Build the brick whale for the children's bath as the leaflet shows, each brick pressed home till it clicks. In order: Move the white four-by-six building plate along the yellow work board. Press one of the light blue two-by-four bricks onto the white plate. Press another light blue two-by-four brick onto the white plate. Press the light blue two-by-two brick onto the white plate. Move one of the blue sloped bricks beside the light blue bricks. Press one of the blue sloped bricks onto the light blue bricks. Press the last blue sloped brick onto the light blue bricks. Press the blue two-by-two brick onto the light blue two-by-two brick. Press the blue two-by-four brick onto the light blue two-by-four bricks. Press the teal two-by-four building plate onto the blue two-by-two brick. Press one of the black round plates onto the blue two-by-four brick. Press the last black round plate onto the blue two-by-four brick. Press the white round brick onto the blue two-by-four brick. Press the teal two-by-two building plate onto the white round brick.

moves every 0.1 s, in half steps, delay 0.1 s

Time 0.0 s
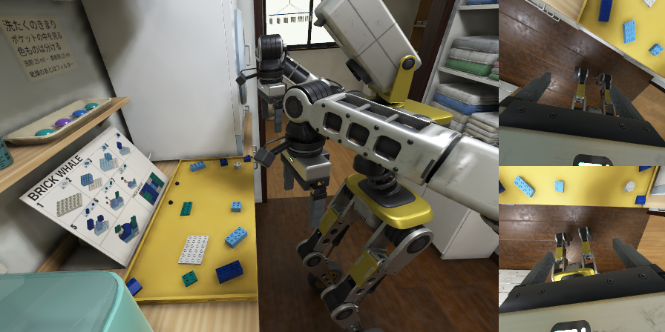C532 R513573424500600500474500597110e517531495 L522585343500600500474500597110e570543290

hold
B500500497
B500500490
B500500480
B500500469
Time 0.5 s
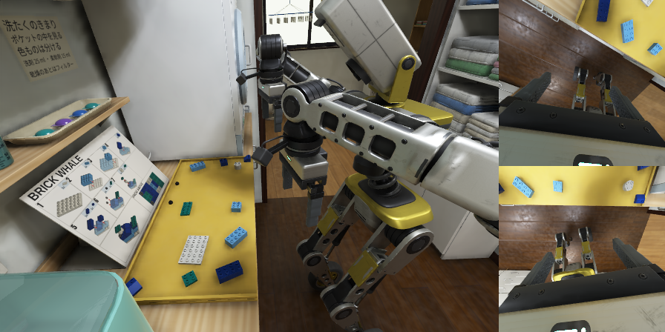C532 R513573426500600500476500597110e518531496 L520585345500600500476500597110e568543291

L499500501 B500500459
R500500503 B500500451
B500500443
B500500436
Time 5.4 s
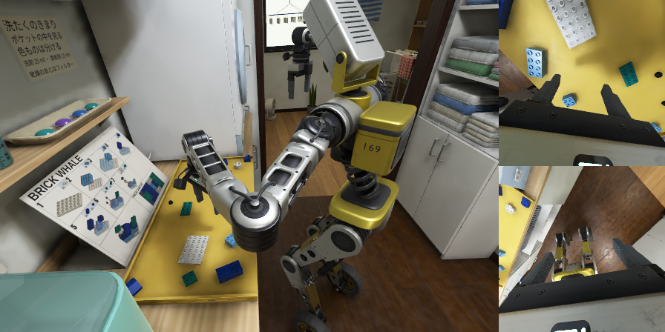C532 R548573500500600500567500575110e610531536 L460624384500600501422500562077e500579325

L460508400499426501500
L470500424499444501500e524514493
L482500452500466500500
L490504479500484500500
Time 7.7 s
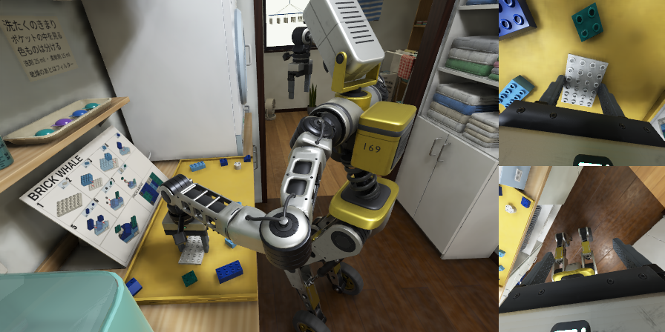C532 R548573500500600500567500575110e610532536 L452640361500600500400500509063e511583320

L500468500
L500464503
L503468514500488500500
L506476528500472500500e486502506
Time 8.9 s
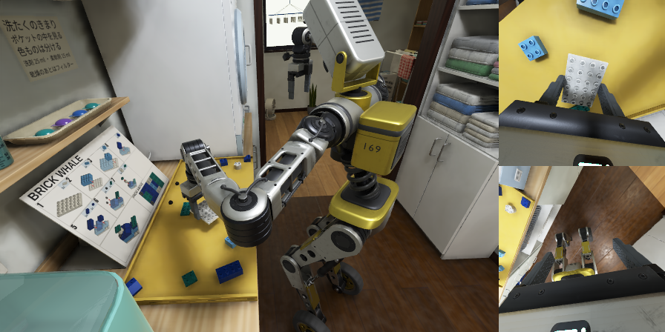C532 R548573500500600500567500575110e610532536 L458630390500600500434500425063e493576329

L517500592500412500500
L518500593500410500500
L517500592501410501500e442458574
L517504586501414501500e449460579
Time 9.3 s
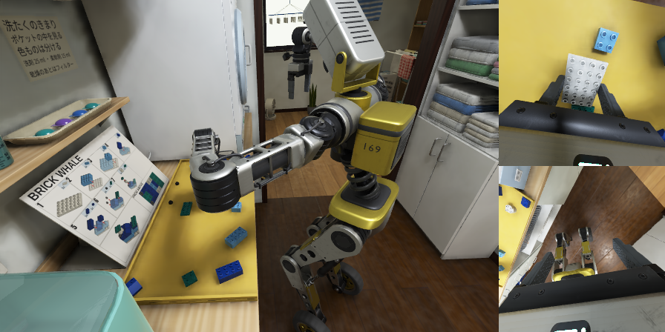C532 R548573500500600500567500575110e610532536 L462630412500600499501499400063e478567342

L512518565501434501500
L508534541501458499500
L503538517501480499500
L501534504
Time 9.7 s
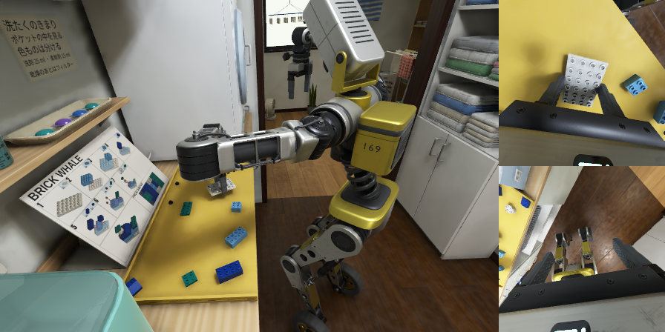C532 R548573501500600500567500575110e610531536 L465634426500600500548500412063e470561357

L500524500
L500514500
L500506500
hold
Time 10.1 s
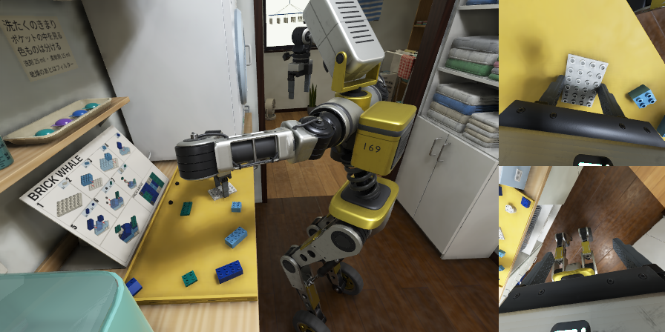C532 R548573500500600500567500575110e610531536 L466640427500600500550500414063e469563358

hold
L499500499500500500510
L499500499500500500509
hold
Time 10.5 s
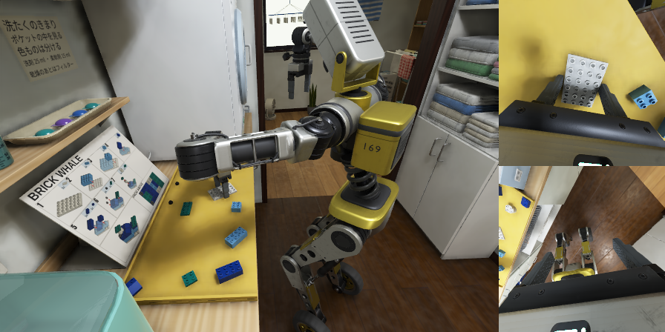C532 R548573500500600500567500575110e610531536 L465640427500600500550500414072e469563358

hold
L500492500
L500476500
L496462507500500500495
L488454519
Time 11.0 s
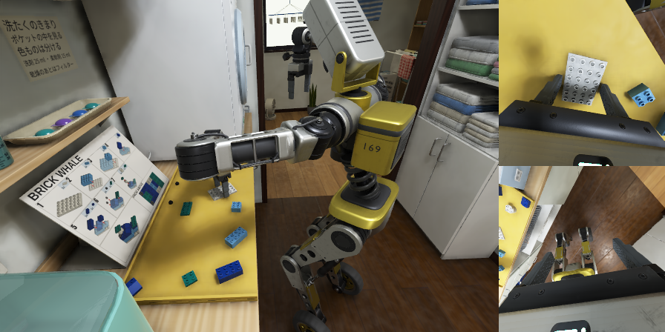C532 R548573500500600500567500575110e610531536 L465638427500600500550500414072e469562358

L470462540500500500492
L450482566500502500500e476476574
L438498584500502500491e473478591
L434500589500502500500
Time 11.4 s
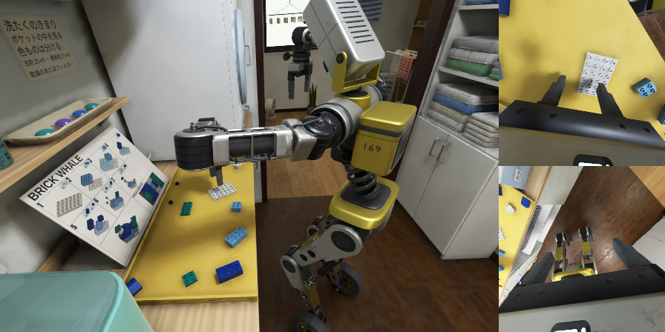C532 R548573500500600500567500575110e610531536 L459631435500600500550500413059e467558366

L434500589500502500495
L434500589501502501500
L434502589501502501500
L432502587500504503500
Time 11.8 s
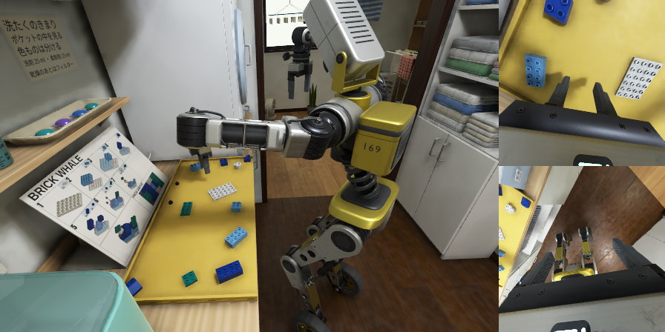C532 R548573500500600500567500575110e610531536 L445630455501600500549500413045e463558387

L442502574
L461500552
L478502526500500500500
L490508510
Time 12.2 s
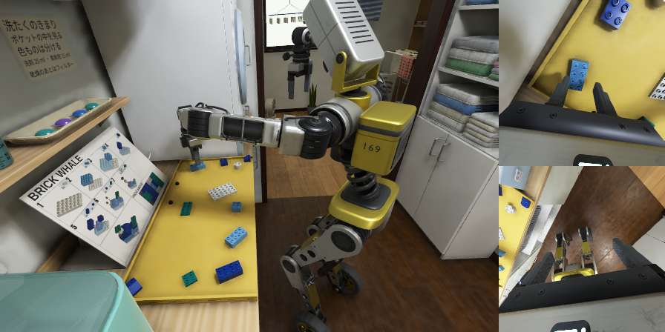C532 R548573501500600500567500575110e610531536 L434631470500600500547500412045e464562407

L497510503
hold
hold
hold
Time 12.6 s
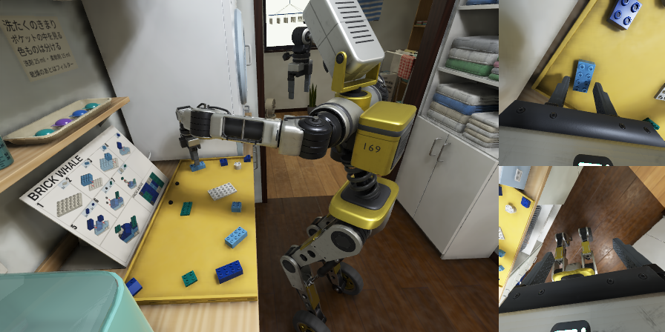C532 R548573500500600500567500575110e610531536 L432632472500600500547500412045e465563409

hold
L500518497
L500534494
L500536494
L499522499500500500460
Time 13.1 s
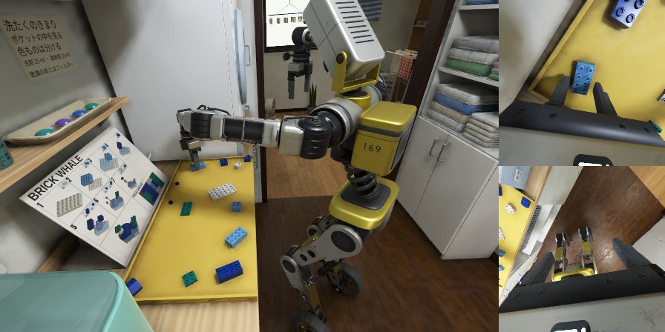C532 R548573500500600500567500575110e610532536 L432635471500600500547500412045e465565409

L500510500500500500460
L500504500500500500469
hold
L500500500
L500488500
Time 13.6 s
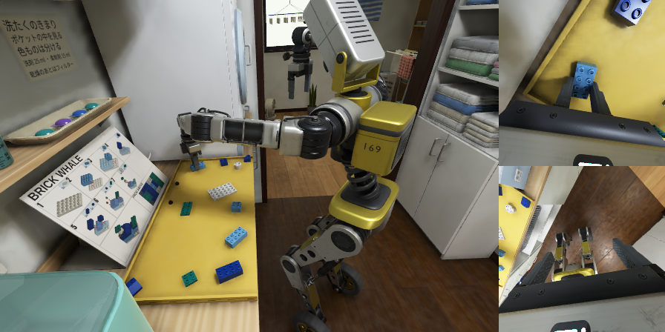C532 R548573500500600500567500575110e610531536 L432638471500600500547500412030e465566409

L501472499
L513456487
L526454470e494460455
L550470443
